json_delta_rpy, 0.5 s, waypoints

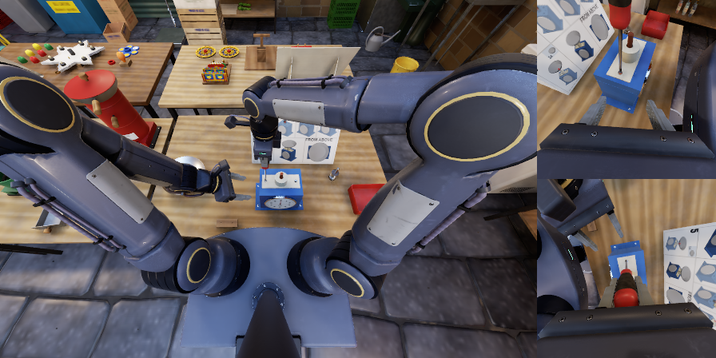R 364 11 312, 0 0 -100, 100 -8 0, 29. L 321 89 186, 21 -67 -72, -96 -29 0, 72. Base. Head 0 62. Camera 37 1 789, 47 0 -88, 0 -100 0

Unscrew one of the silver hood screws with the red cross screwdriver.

{"right": {"position": {"x": 0.4, "y": 0.2, "z": -6.9}, "rotation": {"roll": -0.1, "pitch": -0.2, "yaw": -5.6}, "grip": 0.00}, "left": {"position": {"x": -0.2, "y": 0.2, "z": 0.0}}, "base": {"forward": 0.1, "left": 0.1, "turn_left": 0.0}, "head": {"pan": 0.1, "tilt": -0.1}}
